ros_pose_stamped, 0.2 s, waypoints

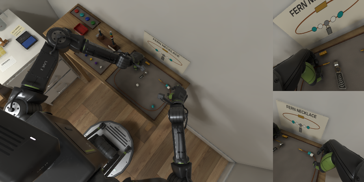R 563 -156 959, 14 38 -91, 99 0 15, 14, tips 15 26 124, 15 67 125, 6 43 75, -10 40 66, -22 39 60. L 596 98 899, 2 -13 -99, -98 -19 0, 5, tips 17 -32 106, 18 -61 107, 6 -43 74, -10 -40 66, -22 -39 60. Base. Camera 244 -186 1795, 23 20 -95, 65 -76 -1
right_pose: {position: {x: 0.5630, y: -0.1561, z: 0.9591}, orientation: {x: -0.683, y: -0.700, z: -0.188, w: 0.087}}
right_gripper: {position: 0.0144}
right_thumb: {thumb_x: 0.0151, thumb_y: 0.0257, thumb_z: 0.1242}
right_index: {index_x: 0.0154, index_y: 0.0669, index_z: 0.1251}
right_middle: {middle_x: 0.0061, middle_y: 0.0434, middle_z: 0.0746}
right_ring: {ring_x: -0.0100, ring_y: 0.0400, ring_z: 0.0663}
right_little: {little_x: -0.0215, little_y: 0.0388, little_z: 0.0599}
left_pose: {position: {x: 0.5960, y: 0.0984, z: 0.8990}, orientation: {x: 0.770, y: -0.634, z: 0.052, w: 0.044}}
left_gripper: {position: 0.0054}
left_thumb: {thumb_x: 0.0174, thumb_y: -0.0319, thumb_z: 0.1059}
left_index: {index_x: 0.0180, index_y: -0.0613, index_z: 0.1074}
left_middle: {middle_x: 0.0064, middle_y: -0.0433, middle_z: 0.0742}
left_ring: {ring_x: -0.0099, ring_y: -0.0403, ring_z: 0.0659}
left_little: {little_x: -0.0216, little_y: -0.0385, little_z: 0.0597}
base: {forward: 0.0000, left: 0.0000, turn_left: 0.000}

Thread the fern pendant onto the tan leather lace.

right_pose: {position: {x: 0.5632, y: -0.1558, z: 0.9590}, orientation: {x: -0.683, y: -0.700, z: -0.188, w: 0.087}}
right_gripper: {position: 0.0147}
right_thumb: {thumb_x: 0.0150, thumb_y: 0.0262, thumb_z: 0.1243}
right_index: {index_x: 0.0152, index_y: 0.0674, index_z: 0.1252}
right_middle: {middle_x: 0.0061, middle_y: 0.0438, middle_z: 0.0744}
right_ring: {ring_x: -0.0100, ring_y: 0.0400, ring_z: 0.0666}
right_little: {little_x: -0.0213, little_y: 0.0389, little_z: 0.0602}
left_pose: {position: {x: 0.5959, y: 0.0989, z: 0.8969}, orientation: {x: 0.770, y: -0.635, z: 0.050, w: 0.045}}
left_gripper: {position: 0.0000}
left_thumb: {thumb_x: 0.0175, thumb_y: -0.0359, thumb_z: 0.1068}
left_index: {index_x: 0.0182, index_y: -0.0576, index_z: 0.1082}
left_middle: {middle_x: 0.0056, middle_y: -0.0433, middle_z: 0.0743}
left_ring: {ring_x: -0.0100, ring_y: -0.0398, ring_z: 0.0655}
left_little: {little_x: -0.0214, little_y: -0.0385, little_z: 0.0597}
